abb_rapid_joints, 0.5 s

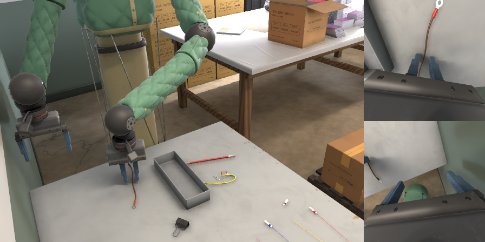R joints 28 23 -10 93 28 -116 12, 804 -376 935, 0 0 -100, 0 -100 0, 110. L joints 61 2 -79 55 61 -81 45, 883 -154 824, 0 0 -100, -13 -99 0, 24. Torso joints 834. Camera 1691 -211 1473, -83 24 -50, 32 95 -7
T_ROB_R: MoveAbsJ [28.0,23.1,-10.1,93.2,27.9,-116.1,11.7], vmax, fine, tool0;
T_ROB_R: g_MoveTo 110.0;
T_ROB_L: MoveAbsJ [61.5,1.6,-78.6,55.1,60.5,-81.4,45.2], vmax, fine, tool0;
T_ROB_L: g_MoveTo 24.2;
Set_torso [833.9];

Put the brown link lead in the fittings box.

T_ROB_L: MoveAbsJ [60.8,0.9,-78.7,53.4,60.0,-80.3,44.4], vmax, fine, tool0;
